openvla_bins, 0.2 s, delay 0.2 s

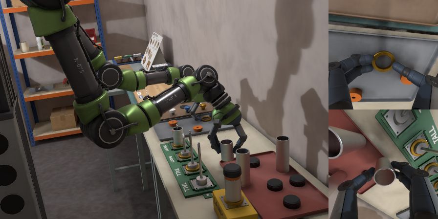R 201 123 1148, 8 94 34, -90 -7 42, 32, tips 0 -24 145, 12 25 146, -12 24 146. L 187 43 1616, 15 93 33, 97 -21 14, 37, tips 0 26 128, 12 -28 130, -12 -27 130. Base. Camera 1439, -10 -94 -33

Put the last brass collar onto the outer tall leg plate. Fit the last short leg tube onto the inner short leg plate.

112 112 136 128 128 128 33 128 128 128 128 128 128 128 128 128 128 126 128 128 128 128 44 128 126 128 128 129 128 128 129 128 128 128 128
